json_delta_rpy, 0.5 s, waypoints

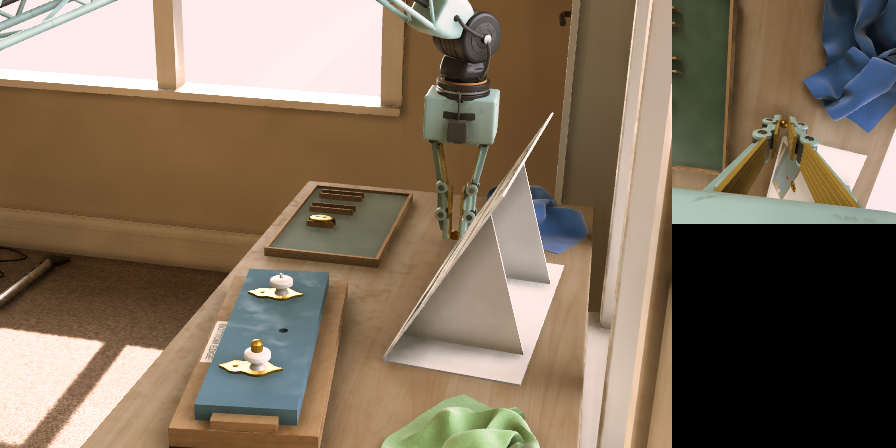R 947 480 37, 0 0 -100, 94 -33 0, 13. Base. Camera 558 -1182 705, 10 92 -37, 99 -10 1

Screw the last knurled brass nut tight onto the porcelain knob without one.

{"arm": {"position": {"x": -10.9, "y": -9.7, "z": 86.8}, "rotation": {"roll": -0.1, "pitch": 0.1, "yaw": 12.3}, "grip": 0.00}, "base": {"forward": 0.0, "left": -0.1, "turn_left": 0.0}}
